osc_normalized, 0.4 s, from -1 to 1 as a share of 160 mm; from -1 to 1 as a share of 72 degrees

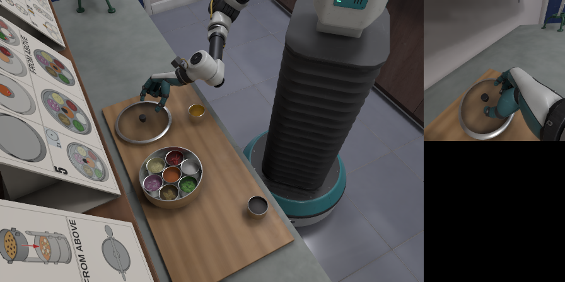R 355 -545 86, 68 -30 -67, -40 -92 0, 39, tips 15 9 124, 15 84 125, 6 43 74, -10 40 66, -21 39 60. Base. Camera 1003 -101 886, -56 -20 -80, -31 95 -2

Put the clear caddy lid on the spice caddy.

[-0.005, -0.005, -0.003, -0.005, -0.002, -0.003, 0.19, 0.000, 0.000, 0.000, 0.000, 0.000, 0.000, 0.000, 0.000, 0.000, 0.000, 0.000, 0.000, 0.000, 0.000, 0.000, 0.000, 0.000, 0.000]
